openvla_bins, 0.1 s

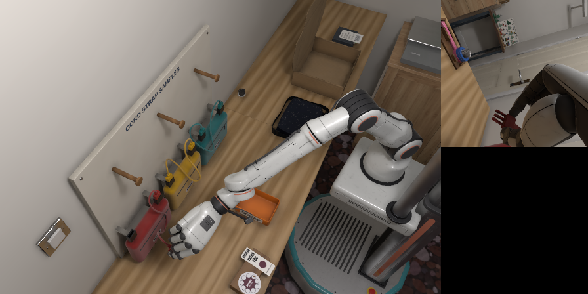R -145 324 1210, -69 46 56, -31 51 -80, 10, tips 22 44 176, 22 87 178, 9 64 89, -15 61 79, -31 59 72. Camera 1368, 0 -59 -81

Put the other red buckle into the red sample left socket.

126 124 123 134 120 136 0 128 128 128 128 128 128 128 128 128 128 128 128 128 128 128
